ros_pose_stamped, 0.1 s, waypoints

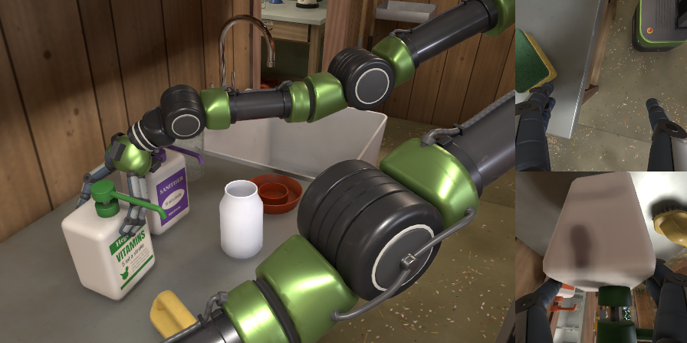R 793 242 1028, 23 57 -79, -96 25 -9, 96, tips 0 -55 146, 12 58 147, -12 58 147. L 528 608 911, 6 -33 -94, -99 9 -9, 126, tips 0 75 145, 12 -74 147, -12 -74 147. Camera 366 801 1505, 21 -83 -51, -97 -25 1
right_pose: {position: {x: 0.7926, y: 0.2421, z: 1.0283}, orientation: {x: -0.589, y: 0.739, z: 0.163, w: 0.283}}
right_gripper: {position: 0.0958}
right_thumb: {thumb_x: 0.0000, thumb_y: -0.0551, thumb_z: 0.1458}
right_index: {index_x: 0.0115, index_y: 0.0579, index_z: 0.1471}
right_middle: {middle_x: -0.0115, middle_y: 0.0576, middle_z: 0.1473}
left_pose: {position: {x: 0.5282, y: 0.6079, z: 0.9113}, orientation: {x: 0.660, y: -0.732, z: 0.144, w: 0.090}}
left_gripper: {position: 0.1261}
left_thumb: {thumb_x: 0.0000, thumb_y: 0.0752, thumb_z: 0.1454}
left_index: {index_x: 0.0115, index_y: -0.0741, index_z: 0.1465}
left_middle: {middle_x: -0.0115, middle_y: -0.0741, middle_z: 0.1465}

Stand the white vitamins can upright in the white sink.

right_pose: {position: {x: 0.7919, y: 0.2398, z: 1.0668}, orientation: {x: -0.589, y: 0.737, z: 0.163, w: 0.289}}
right_gripper: {position: 0.0818}
right_thumb: {thumb_x: 0.0000, thumb_y: -0.0326, thumb_z: 0.1460}
right_index: {index_x: 0.0115, index_y: 0.0367, index_z: 0.1472}
right_middle: {middle_x: -0.0115, middle_y: 0.0367, middle_z: 0.1472}
left_pose: {position: {x: 0.5269, y: 0.6073, z: 0.9124}, orientation: {x: 0.658, y: -0.735, z: 0.140, w: 0.086}}
